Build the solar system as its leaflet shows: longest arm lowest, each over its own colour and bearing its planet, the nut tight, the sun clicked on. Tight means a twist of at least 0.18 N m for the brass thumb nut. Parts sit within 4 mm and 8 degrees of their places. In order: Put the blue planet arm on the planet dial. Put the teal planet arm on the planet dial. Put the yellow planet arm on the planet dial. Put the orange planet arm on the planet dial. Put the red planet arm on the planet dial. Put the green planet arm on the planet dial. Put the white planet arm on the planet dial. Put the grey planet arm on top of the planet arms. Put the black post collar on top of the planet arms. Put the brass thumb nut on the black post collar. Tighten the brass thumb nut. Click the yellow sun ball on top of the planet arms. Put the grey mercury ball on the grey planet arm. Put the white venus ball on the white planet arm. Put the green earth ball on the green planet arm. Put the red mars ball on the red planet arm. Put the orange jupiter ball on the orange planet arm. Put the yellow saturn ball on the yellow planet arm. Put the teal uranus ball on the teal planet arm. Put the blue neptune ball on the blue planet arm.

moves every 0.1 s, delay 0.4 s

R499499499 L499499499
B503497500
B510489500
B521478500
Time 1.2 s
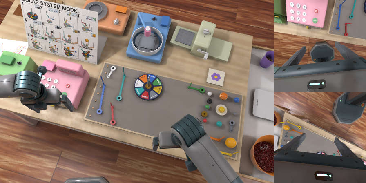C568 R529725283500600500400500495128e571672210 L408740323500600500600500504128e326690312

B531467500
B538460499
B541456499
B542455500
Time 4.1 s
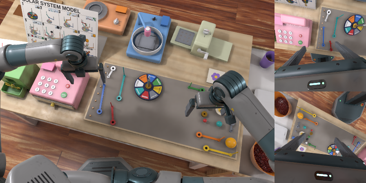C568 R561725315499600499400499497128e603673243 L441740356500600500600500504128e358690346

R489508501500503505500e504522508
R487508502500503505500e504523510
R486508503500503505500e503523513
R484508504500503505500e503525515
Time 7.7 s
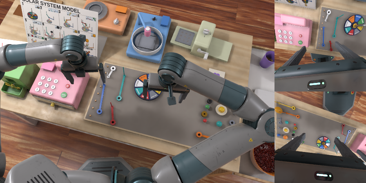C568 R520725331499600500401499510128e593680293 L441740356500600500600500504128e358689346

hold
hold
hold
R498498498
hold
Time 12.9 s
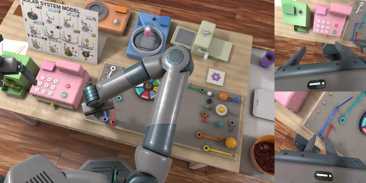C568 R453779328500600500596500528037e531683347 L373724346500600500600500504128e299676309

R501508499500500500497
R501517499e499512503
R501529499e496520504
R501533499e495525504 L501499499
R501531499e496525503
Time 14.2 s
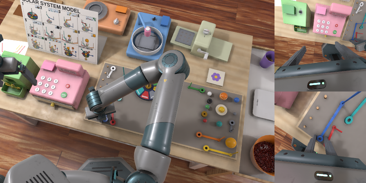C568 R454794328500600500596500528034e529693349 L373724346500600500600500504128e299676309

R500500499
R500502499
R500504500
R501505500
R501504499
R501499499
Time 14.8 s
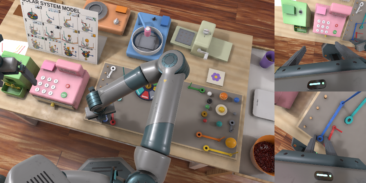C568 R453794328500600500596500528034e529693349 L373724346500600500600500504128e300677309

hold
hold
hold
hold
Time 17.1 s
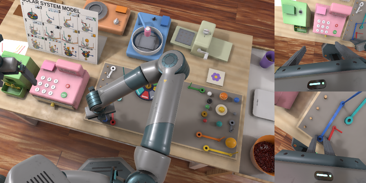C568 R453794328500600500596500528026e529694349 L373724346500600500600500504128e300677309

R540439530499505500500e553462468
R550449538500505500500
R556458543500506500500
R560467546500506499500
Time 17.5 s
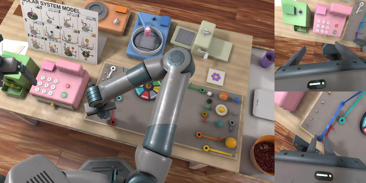C568 R456780330500600501596500527026e534683346 L372724346500600500600500504128e300677309

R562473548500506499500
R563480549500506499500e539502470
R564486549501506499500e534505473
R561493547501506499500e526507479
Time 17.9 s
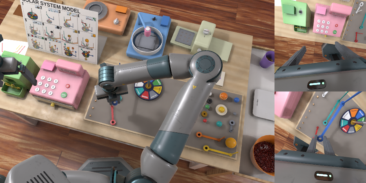C568 R471761342499600500598501521026e553672334 L373724346500600500600500504128e300677309

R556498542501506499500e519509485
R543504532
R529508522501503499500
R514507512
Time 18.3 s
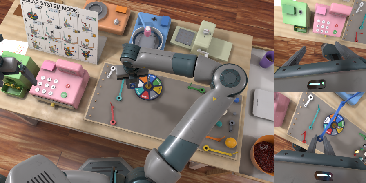C568 R492753359499600499599501514026e568673323 L373724346500600500600500504128e300677309

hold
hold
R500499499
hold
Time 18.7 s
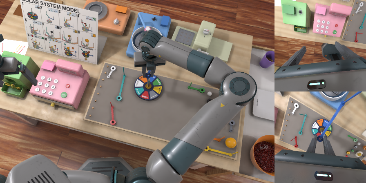C568 R508754371499600499600501509026e574676318 L373724346500600500600500504128e300677309

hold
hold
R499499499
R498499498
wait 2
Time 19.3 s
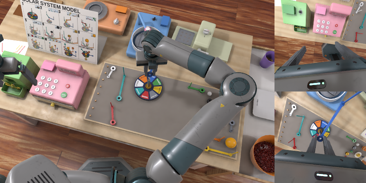C568 R509755373500600500600500508026e575676318 L373724346500600500600500504128e300677309

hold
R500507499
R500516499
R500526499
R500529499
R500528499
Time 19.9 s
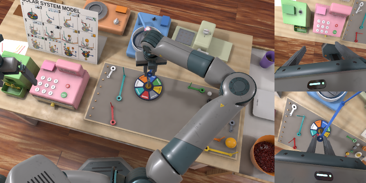C568 R509755372500600500600500508026e574676318 L373724346500600500600500504128e300677309

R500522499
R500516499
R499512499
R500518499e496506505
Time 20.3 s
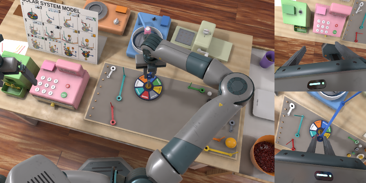C568 R509762373500600500600500508026e574680320 L373724346500600500600500504128e300677309

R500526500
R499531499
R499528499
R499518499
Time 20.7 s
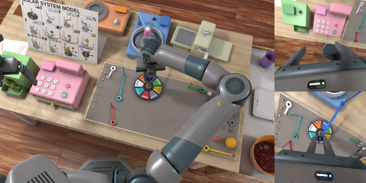C568 R509769372500600500600500508026e574683320 L373724346500600500600500504128e300677309

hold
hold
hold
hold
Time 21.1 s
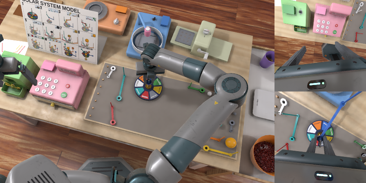C568 R509779373500600500600500508026e574687322 L373724346500600500600500504128e300677309

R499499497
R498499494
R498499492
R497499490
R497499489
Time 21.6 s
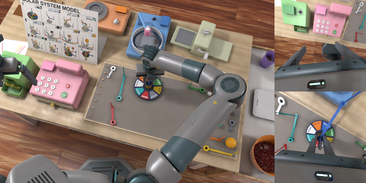C568 R509781373500600500600500508026e573688322 L373724346500600500600500504128e300677309

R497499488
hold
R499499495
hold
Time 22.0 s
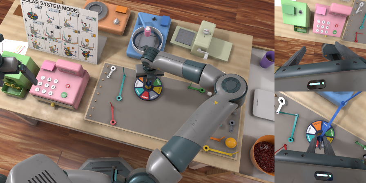C568 R509781372500600501600500508026e574688322 L373724346500600500600500504128e300677309

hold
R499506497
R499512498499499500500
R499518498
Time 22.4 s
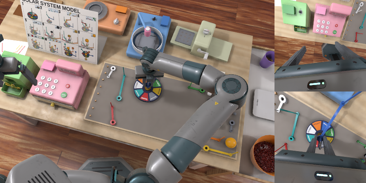C568 R508781370500600501600500508026e574688321 L373724346500600500600500504128e300677309

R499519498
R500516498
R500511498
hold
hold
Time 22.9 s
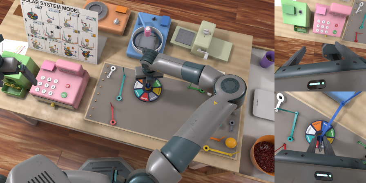C568 R508784370500600500600500509026e574690322 L373724346500600500600500504128e300677309

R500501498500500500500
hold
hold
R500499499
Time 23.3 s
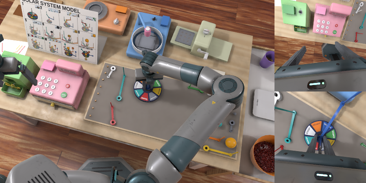C568 R508788370500600500600500509026e573692323 L373724346500600500600500504128e300677309

hold
hold
hold
R500499499500500500514
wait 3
R500486499
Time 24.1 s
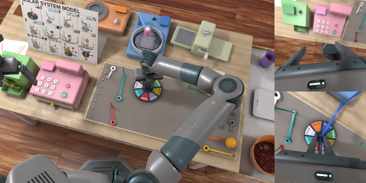C568 R508788370500600500600500509028e573692323 L373724346500600500600500504128e300677309

R500472498
R499449499
R499435498e502469492
R495427497500501500500
R490431495500503500504
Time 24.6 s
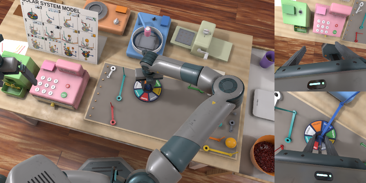C568 R508787370500600500600500509040e573692323 L373724346500600500600500504128e300677309

R475445490499506500500
R461463485499509500500
R445487478499511500500e467483525
R436507475500512500500e459490532
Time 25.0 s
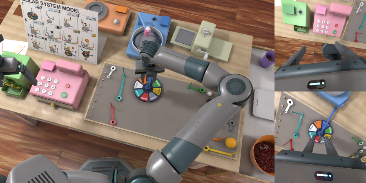C568 R507765370500600500600500508040e575683320 L373724346500600500600500504128e300677309

R435527474500512500500e455500536
R440541476500511500500e454511537
R452550480499510501500
R465552485500508501500
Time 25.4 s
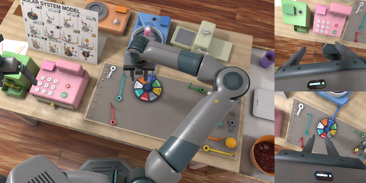C568 R494754365500600500600500498044e569674323 L373724346500600500600500504128e300677309

R480544491500505501500
R490533495
R497518498
R499508499
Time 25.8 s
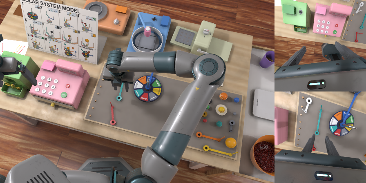C568 R474768357501600500599499485044e554676335 L373724346500600500600500504128e300677309

hold
hold
hold
R500508499
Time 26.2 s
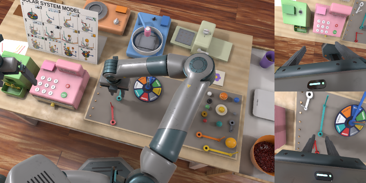C568 R470779356500600500598500482044e549683339 L373724346500600500600500504128e300677309

R500517499
R500529498e496516505
R500535499
R501532499
R501524499
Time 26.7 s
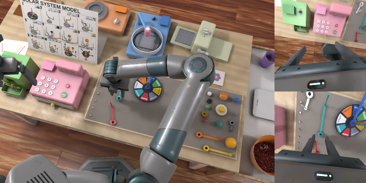C568 R470781356500600500598500482044e549684339 L373724346500600500600500504128e300677309

R501513499
hold
hold
hold
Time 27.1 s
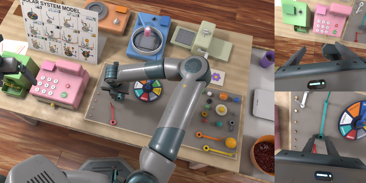C568 R470792356500600500598500482044e547690341 L373724346500600500600500504128e300677309

R500499499500500500460
R500499499500500500460
R500499499500500500460
R500499499500500500490
R500499499500500500490
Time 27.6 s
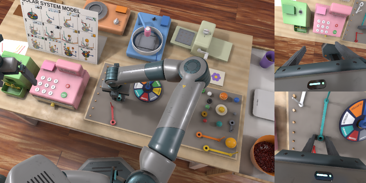C568 R470794356500600500598500482044e547693342 L373724346500600500600500504128e300677309

R501499499500500500490
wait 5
R500485499500499500500
R502470500500496500500
R507453502501484500500e510471491
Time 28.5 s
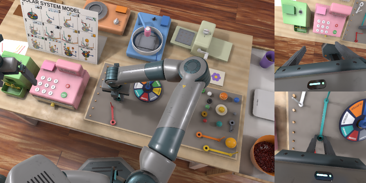C568 R470794356500600500598500482028e547693342 L373724346500600500600500504128e300677309

R514446504500470500500e517467486
R521445507500456500500e522469482
R528448509500448500500e526476479
R533453511500444500500e529482477
R537457512500442500500
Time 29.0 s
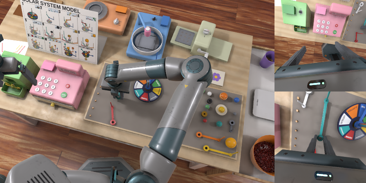C568 R471786356500600500599500487028e549688340 L373724346500600500600500504128e300677309

R539462513500442499500e531503478
R541466513500442499500e528509480
R542472513500442499500e527509480
R541477513501441499500e523505481
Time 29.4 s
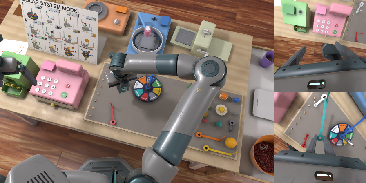C568 R479768359499600500591500542028e558678333 L373724346500600500600500504128e300677309

R538482513501441500500e519504483
R533490512501443500500e515507487
R528497510500447499500e512508490
R521505507500459499500e507508495
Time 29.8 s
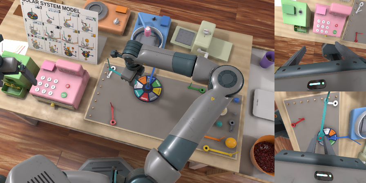C568 R493756364500600500543501590028e568679325 L373724346500600500600500504128e300677309

R514510504500473499500
R507509502501486500500
hold
R501501499
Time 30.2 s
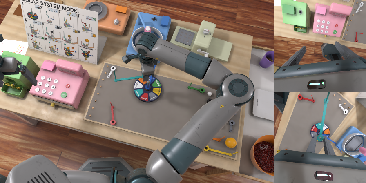C568 R505752368499600500477500597028e575681319 L373724346500600500600500504128e300677309

hold
hold
R500507499
R500515499500499500500
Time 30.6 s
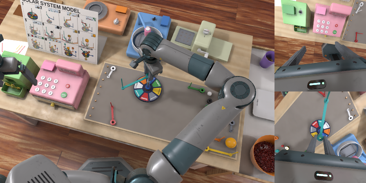C568 R508755370500600500454500589028e576683318 L373724346500600500600500504128e300677309

R501523499
R500527499
R500527499500500500500
R500523499
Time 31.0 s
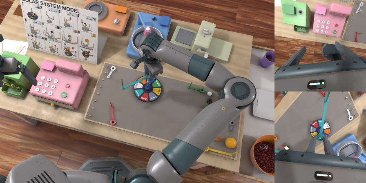C568 R508755370499600500454499589028e577683318 L373724346500600500600500504128e300677309

R500517499
R500512499
R500513499
R499518499
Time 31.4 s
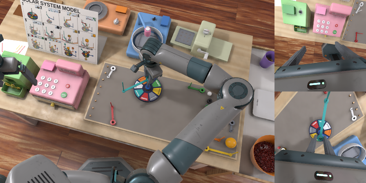C568 R509764370500600500453500588028e577688319 L373724346500600500600500504128e300677309

R500526499
R500533499e495513506
R500533499
R500530499
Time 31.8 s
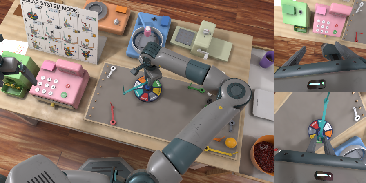C568 R508770370500600500453500588028e577690319 L373724346500600500600500504128e300677309

R500521499
R500513499
R500506499
hold
